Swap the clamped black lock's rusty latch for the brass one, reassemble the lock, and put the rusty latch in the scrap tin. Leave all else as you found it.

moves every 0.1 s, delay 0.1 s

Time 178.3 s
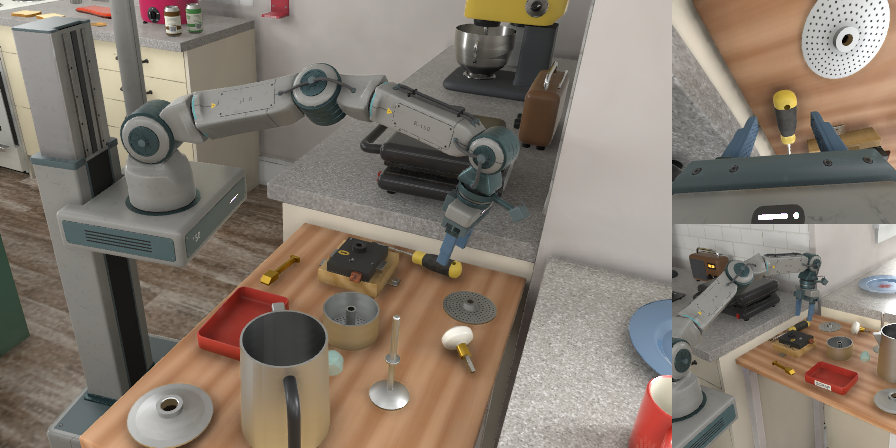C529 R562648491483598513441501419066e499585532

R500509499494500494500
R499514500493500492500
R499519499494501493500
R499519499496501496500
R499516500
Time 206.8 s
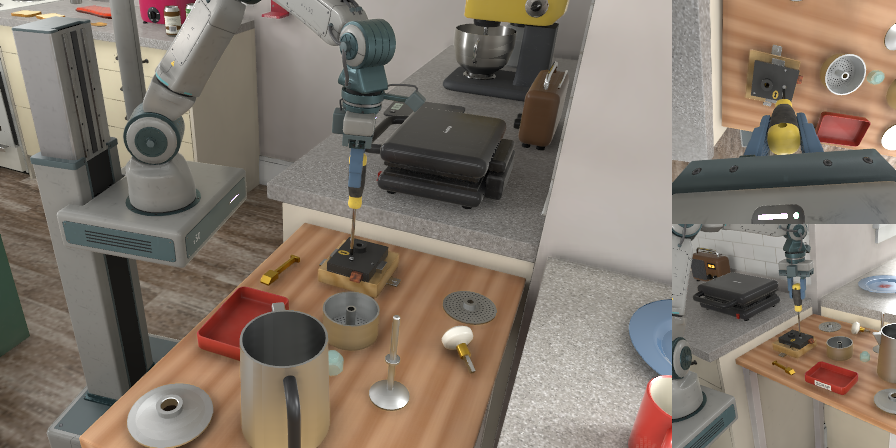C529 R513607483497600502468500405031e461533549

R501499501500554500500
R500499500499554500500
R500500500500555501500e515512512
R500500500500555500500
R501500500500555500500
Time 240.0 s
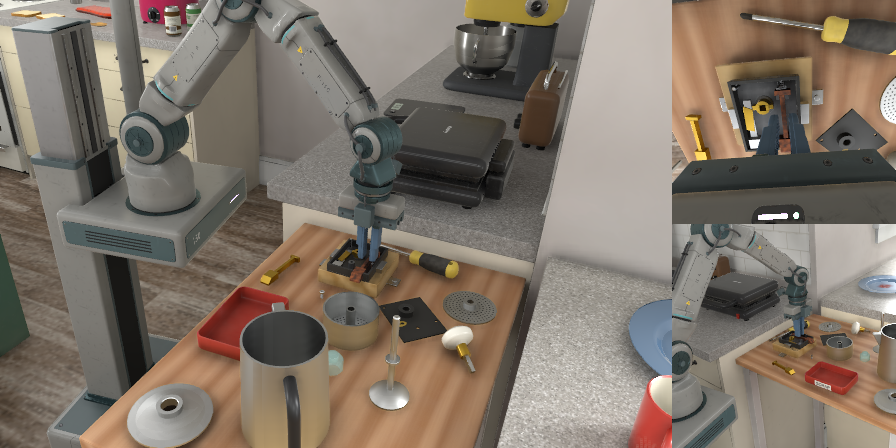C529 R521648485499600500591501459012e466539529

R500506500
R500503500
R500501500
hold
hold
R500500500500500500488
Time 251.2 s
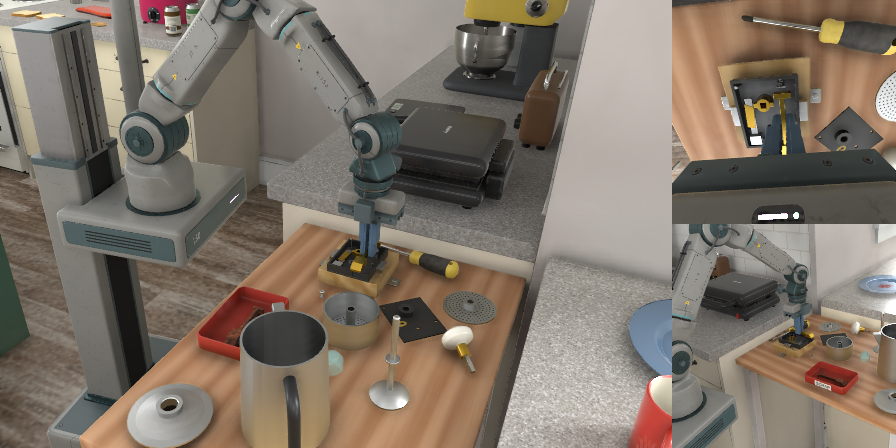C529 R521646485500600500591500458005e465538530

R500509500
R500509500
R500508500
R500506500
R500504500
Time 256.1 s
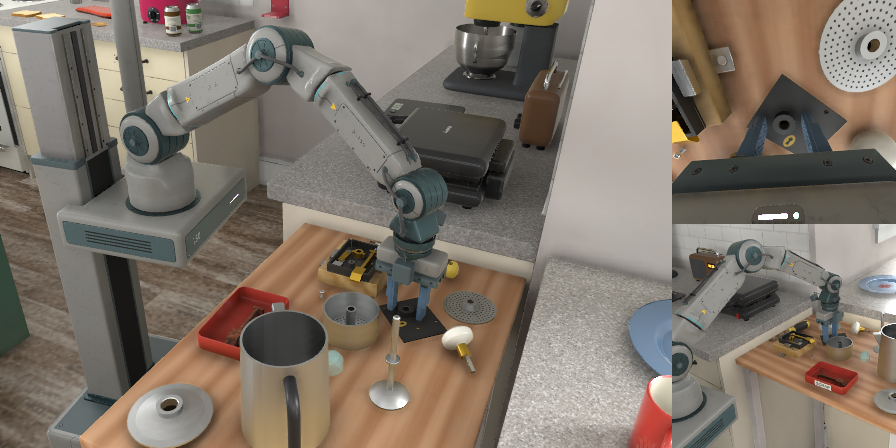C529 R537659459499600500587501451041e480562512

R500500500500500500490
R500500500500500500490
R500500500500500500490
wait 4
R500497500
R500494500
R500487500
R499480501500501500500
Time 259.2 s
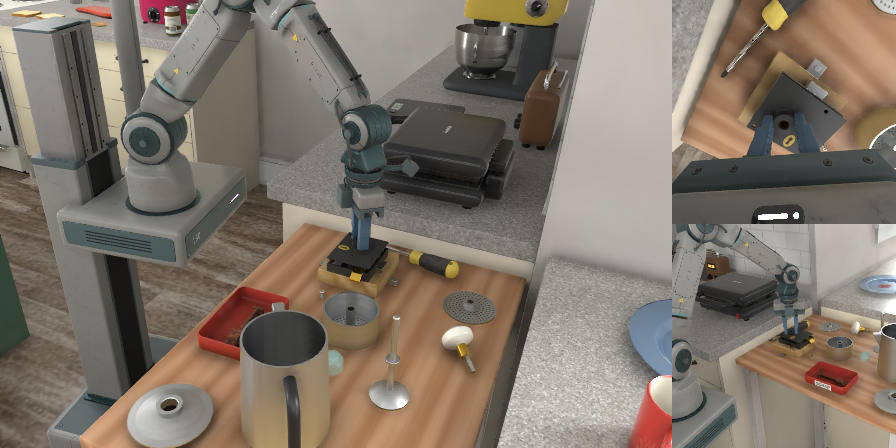C529 R517645492500600501526501404027e464536540

R500506500
R500506499500500501500
R500505500
R500503500
hold
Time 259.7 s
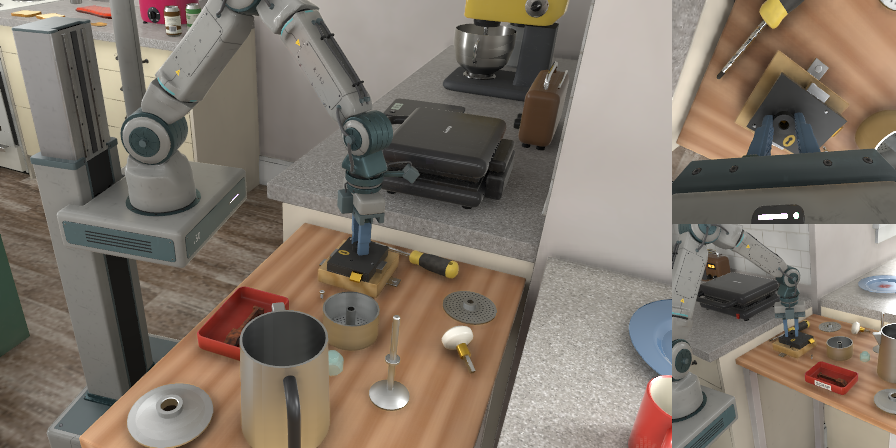C529 R518647492499600501526501404027e466537539

R500501500
hold
hold
R500502500500500500513
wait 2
R500500500
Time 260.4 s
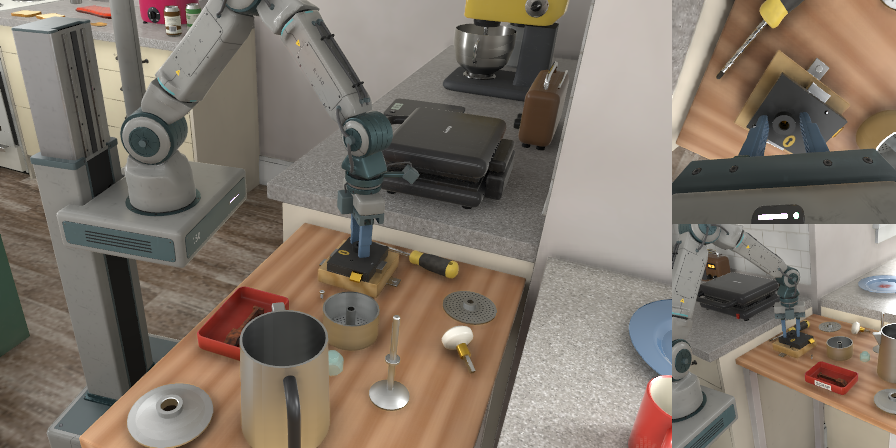C529 R518647492499600501526501404040e466537539

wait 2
R500497500
R500492500
R500486500500499500500
R499482499500498500500
R495482493500491500500
R489483486500483500500
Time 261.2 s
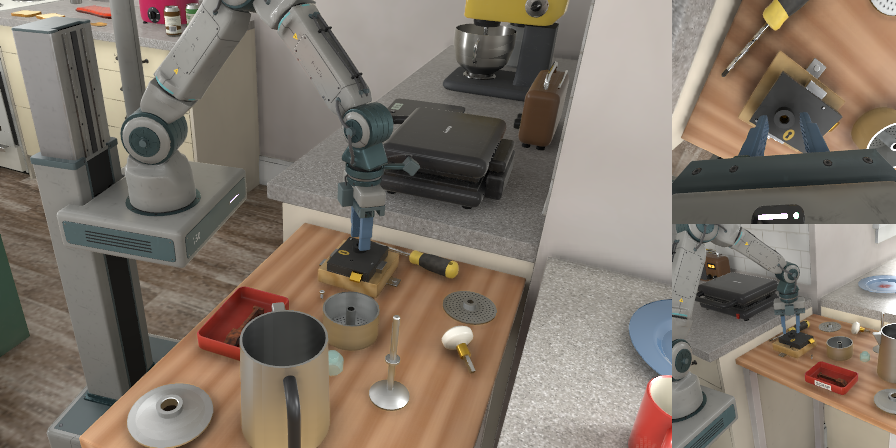C529 R517643492499600500528501404040e463536540

R481489475500473500500
R474495467500465500500
R471503464500464500500
R472510466500467499500e493501478
R478522473500476500500
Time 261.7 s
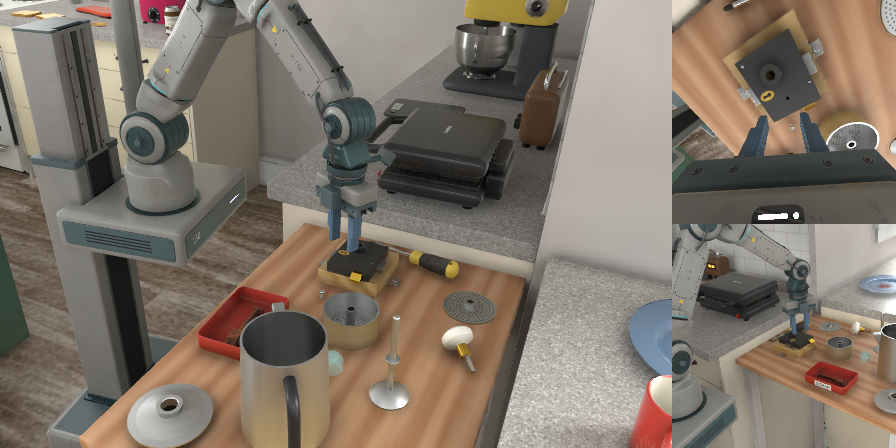C529 R506639477499600500573501432040e456533529

R484531481500485500500
R490530488500492500500
R494521493500496500500
R498510497
hold
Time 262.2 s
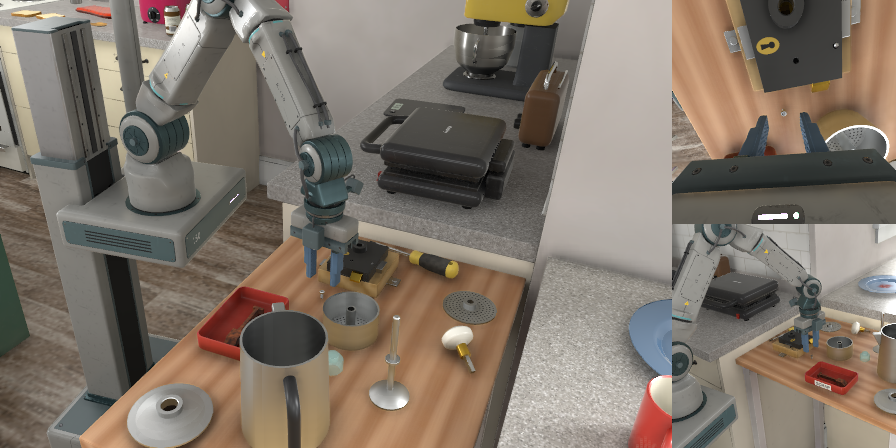C529 R500651470499600501586501448040e459537522

R500500500
hold
R500500500500500500480
R500503500
R500506501
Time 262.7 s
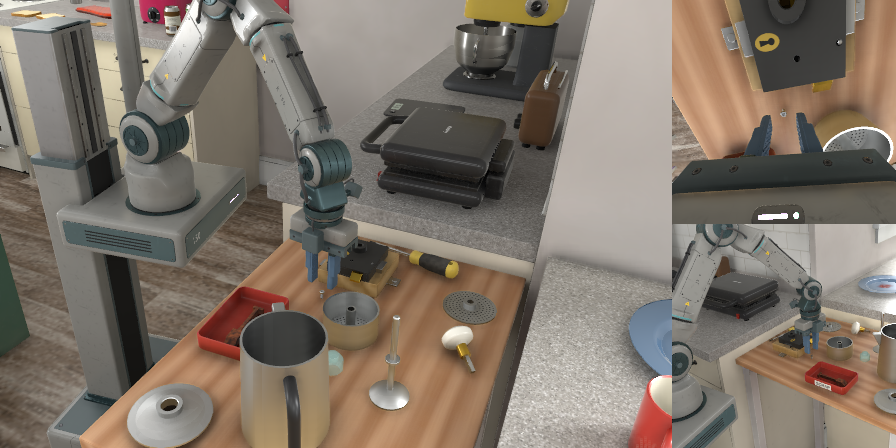C529 R500652469499600500586501449020e459537522

R500510501
R500512501
R499511500
R500508500
R500504500
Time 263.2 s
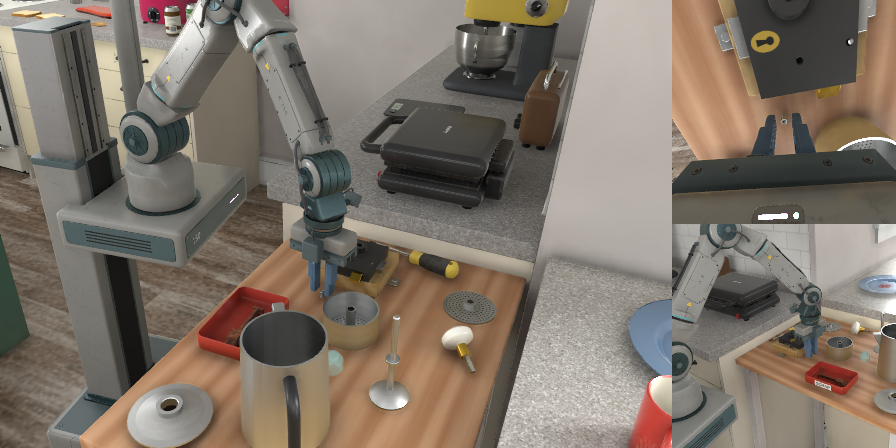C529 R500657470499600500586501449020e461539520

R500502500
hold
hold
R500500500500500500480
hold
hold
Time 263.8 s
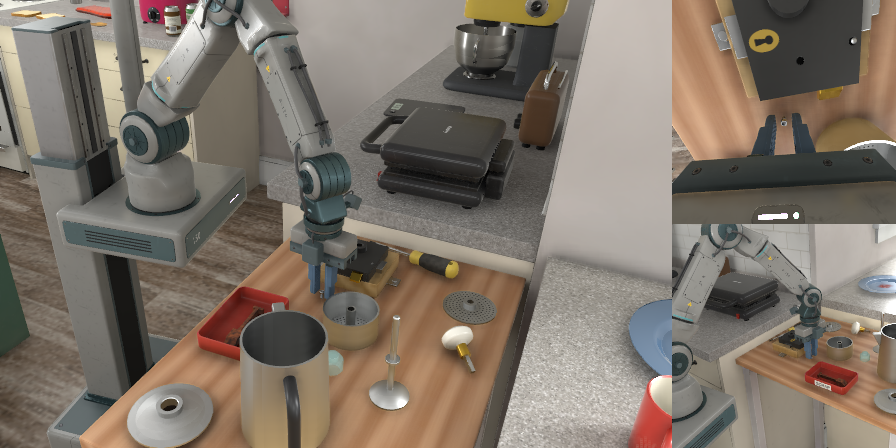C529 R500657470499600500586501449017e462539520

hold
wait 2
R500497500
R500492500
R500485500500499500500
R502478502500497500500
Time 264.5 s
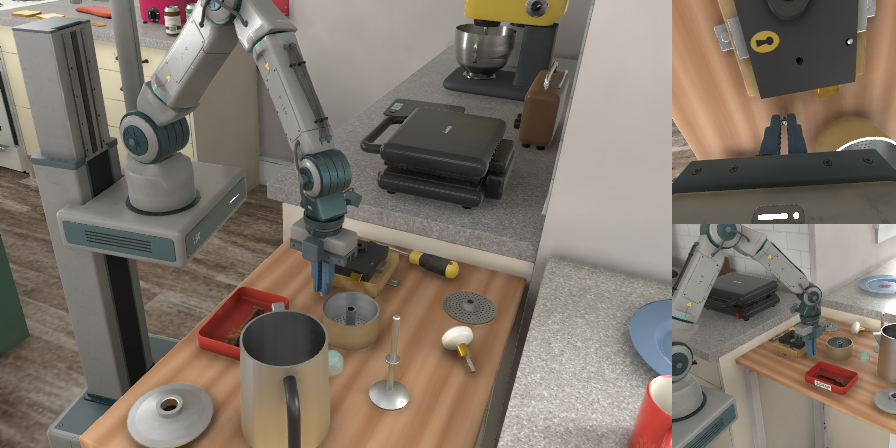C529 R500655470499600500586501449008e461539520

R505470505500492500500
R509464508500486500500
R513468512500476500500
R516478515500465500500e492493508
R517489516500455500500e497497504
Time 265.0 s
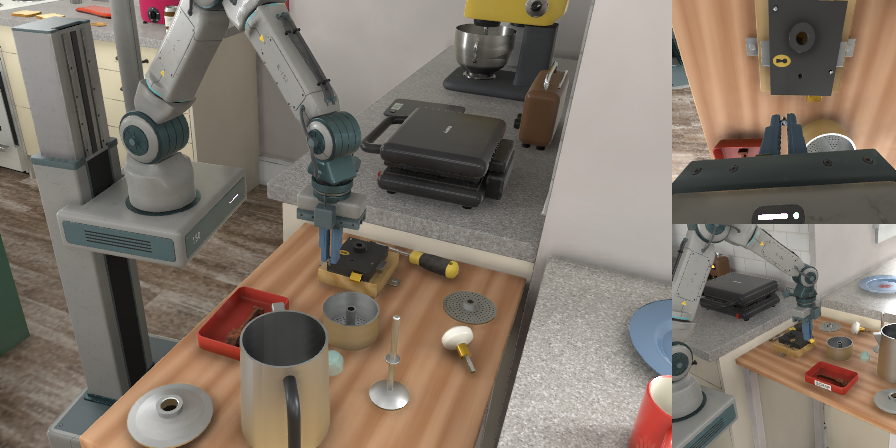C529 R505640474499600500598501481008e454533525

R518496516500449500500
R516502515500449500500
R515506514501452500500
R511509510501464500500
R507511506500477499500
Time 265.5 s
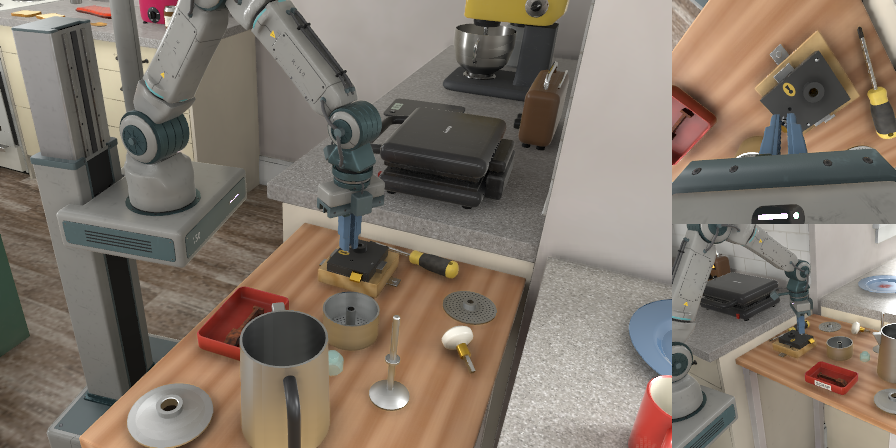C529 R512640481499600500583501556008e454533524

R503510503500489499500
R501507502500496500500e499502493
hold
R499501499500500500500
hold
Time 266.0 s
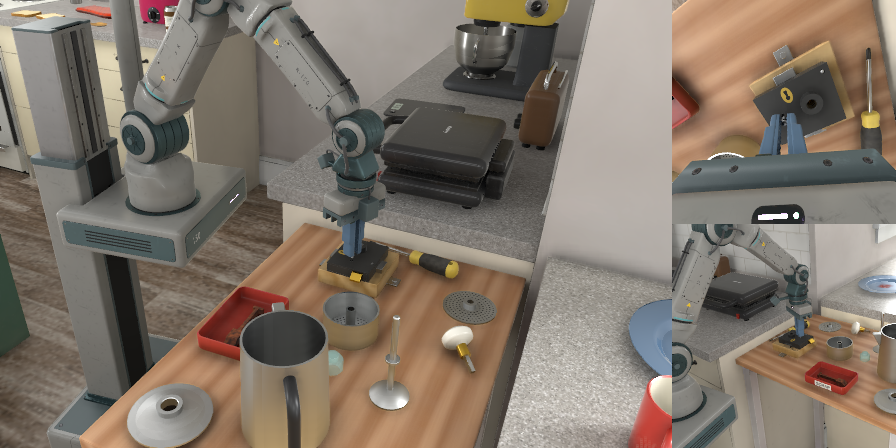C529 R513644482499600500574501568008e454534521

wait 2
R500501500
R500503499501500500500
R500504499
R500504499
R500504501
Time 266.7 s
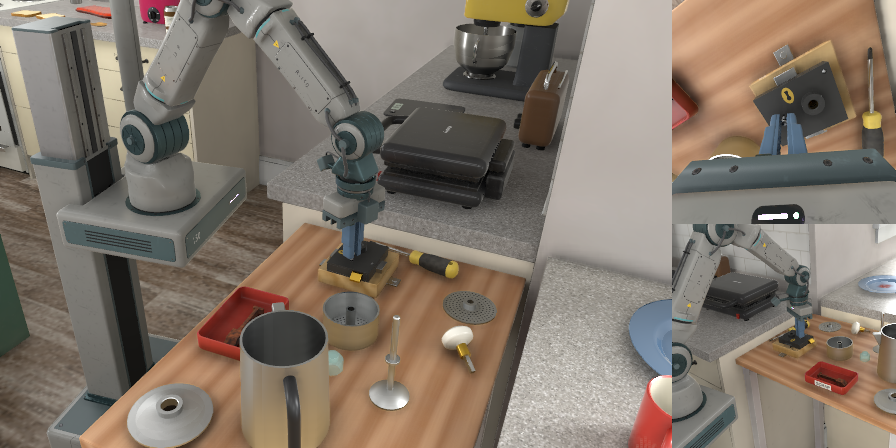C529 R513645482499600501574500568008e455535520

R500504501e497501495
Re496501493
hold
R500500500
hold
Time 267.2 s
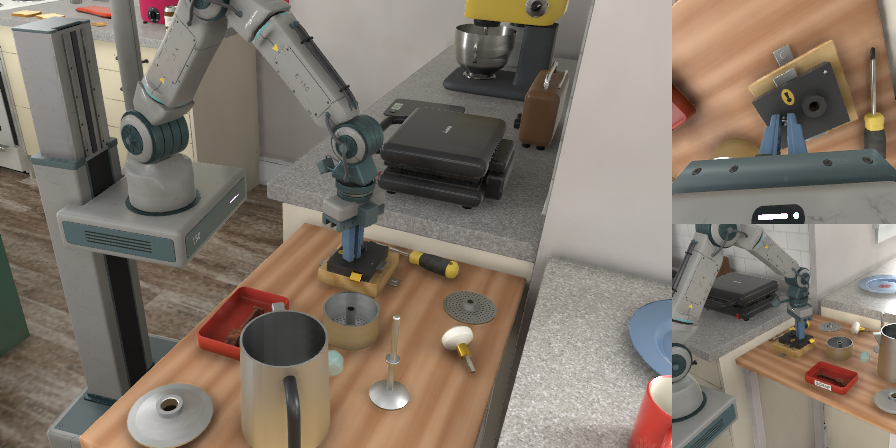C529 R513646482499600501574500568008e454535518

hold
R500502500
R500504500500504499500
R500504500500523500500
R500501500500544500500
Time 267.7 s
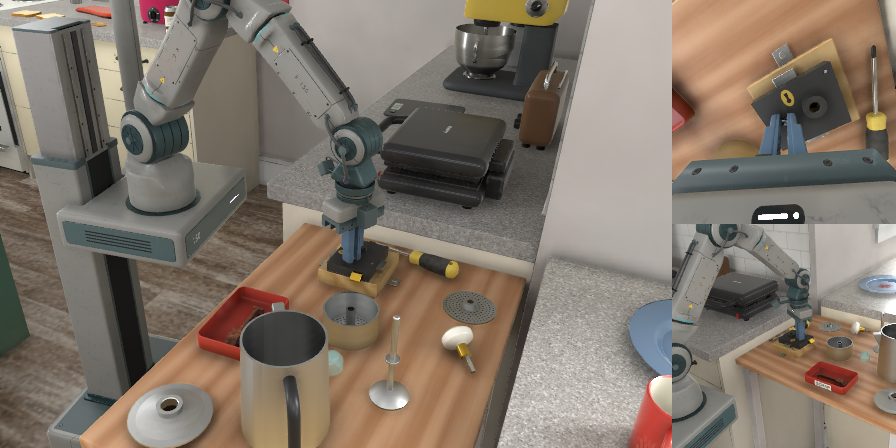C529 R513647482500600501577500564008e454536518

R500500500500555500500
R500500500500557500500
R500500500500558500500
R500500500500558501500
R500500500500558501500
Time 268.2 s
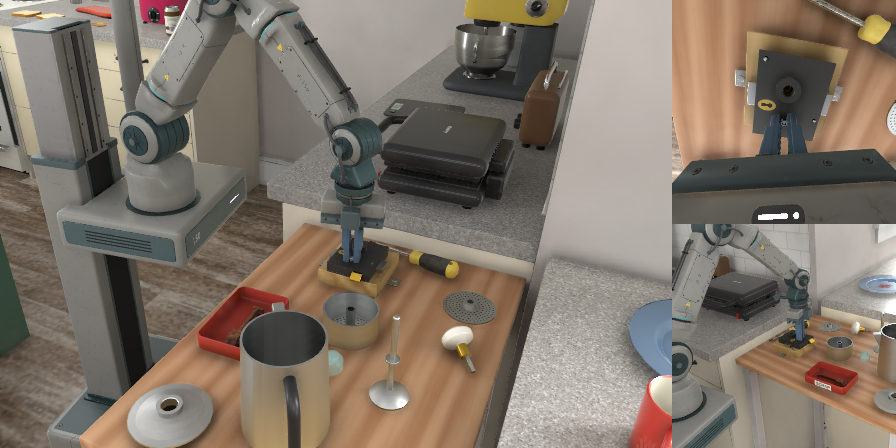C529 R513647482501600500596500472008e458535524

R500500500500558500500e512502517
R500500500500558500500
R499500500500557501500
R499500500500557501500
R499500500500558501500
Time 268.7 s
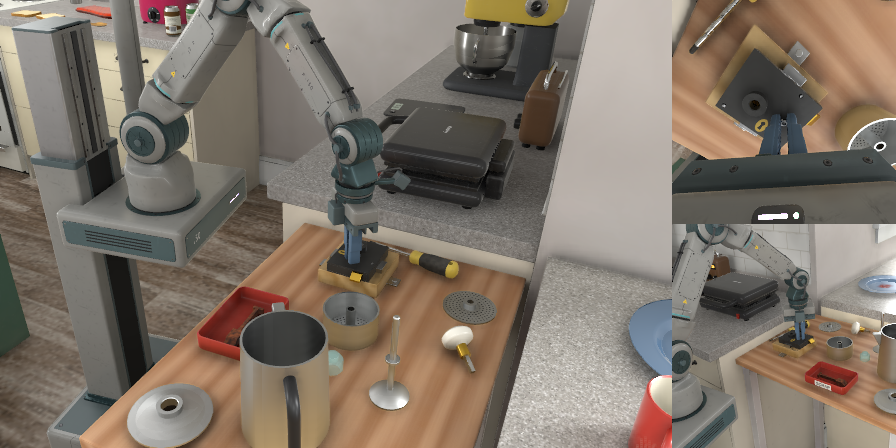C529 R514647482500600500525500403008e463537531

R499500500500558501500
R499500500500557500500
R499500500500557500500e513508517
R499500500500558500500
R499500500500558501500
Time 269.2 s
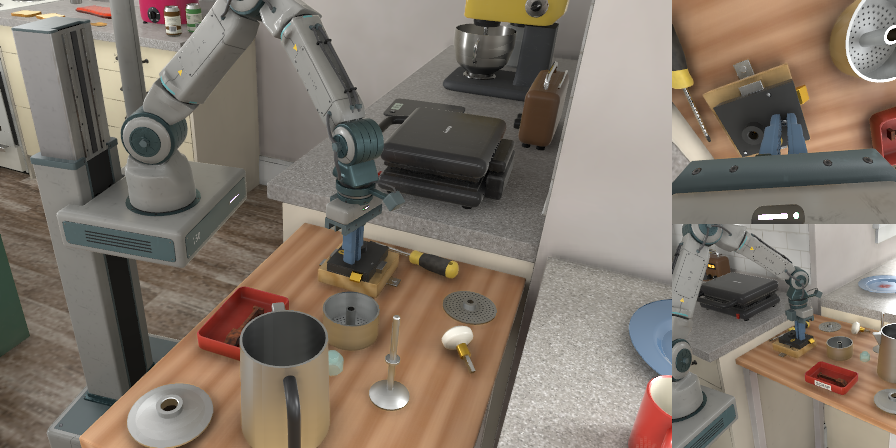C529 R514647482500600500430500428008e469539539

R499500501500558501500
R499500501500558500500
R499500501500557500500
R499500501500557500500e515514516
R500500501500558500500
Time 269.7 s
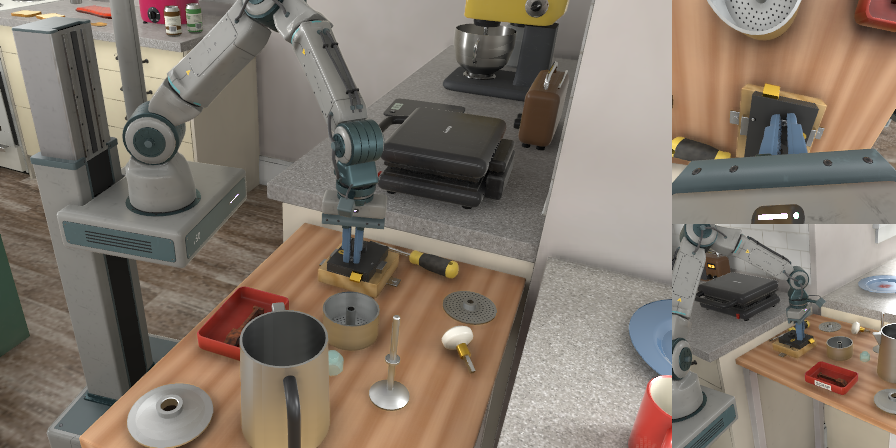C529 R514647482499600501403499523008e475544547

R500500501500558501500
R500500501500557500500
R500500500500557500500
R500500500500558500500e515518515
R500500500500558501500
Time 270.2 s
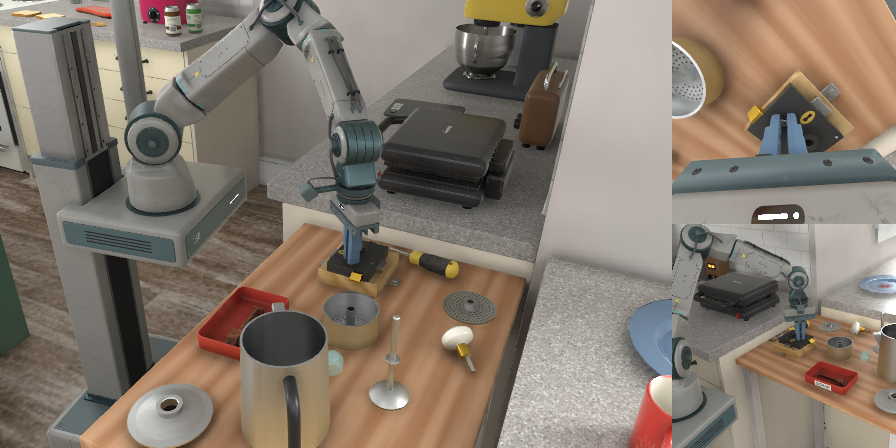C529 R513647483500600502469498595008e482552554

R500500500500554501500
R500500500500535500500
hold
hold
hold
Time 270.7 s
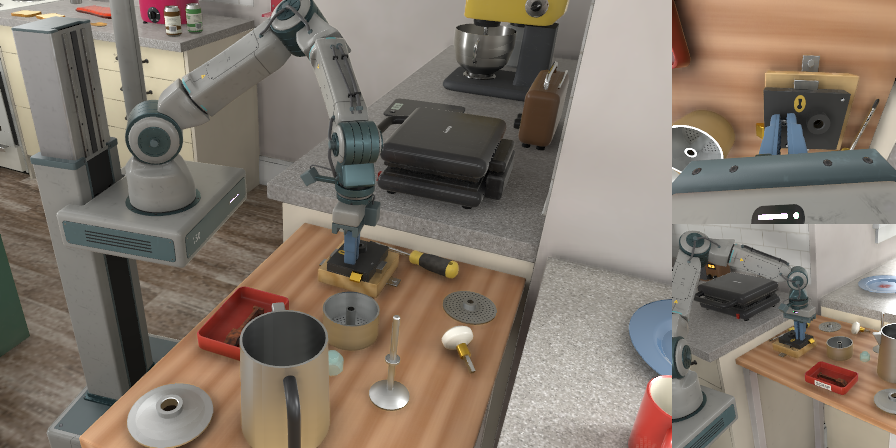C529 R514647483500600502530498595008e487558559

R500500500500500500510
hold
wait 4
R500496500
R500492500
R501486500500498500500
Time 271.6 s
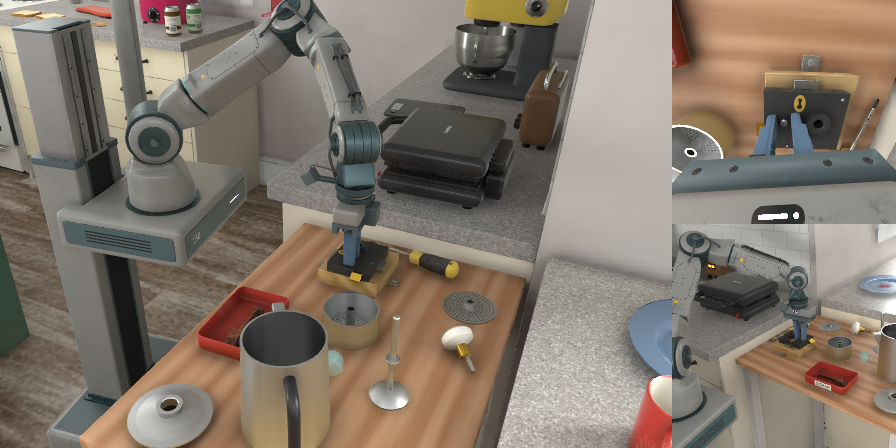C529 R514647483500600502530498595018e486558559

R504483500500494500500
R511485501499483499500
R519490502499471498500e495493497
R528496504500458496500e496494491
R533500504501449496500e498496484
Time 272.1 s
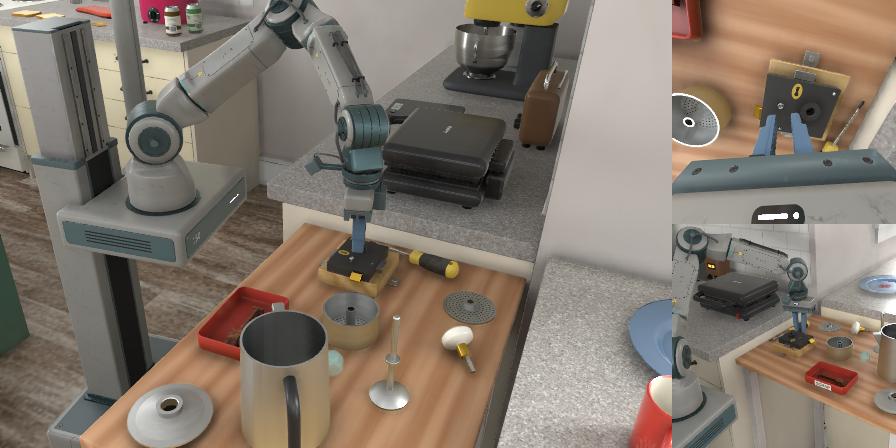C529 R518640483501600501508499600018e484554559

R536501505502445496500e499498480
R536500505502445496500e501501478
R535501506503445496500e503504476
R534501506504444497500e506509475
R534501506504444498500e509514474
